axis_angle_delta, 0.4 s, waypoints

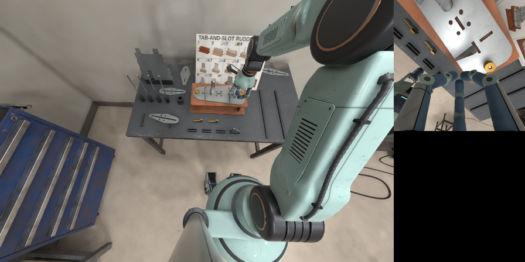R 469 25 928, -4 5 -100, 37 -93 -6, 8, tips 0 -13 145, 10 6 144, -10 6 144. Base. Camera 29 213 1501, 37 2 -93, 5 -100 0

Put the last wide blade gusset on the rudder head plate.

position: -7.0 -0.9 -3.4; rotation: 0.01 -0.01 1.00 34.3; gripper: 1.7; thumb: 0.0 -0.3 0.2; index: 0.4 0.3 0.3; middle: -0.4 0.2 0.3
base: 0.0 0.0 0.0
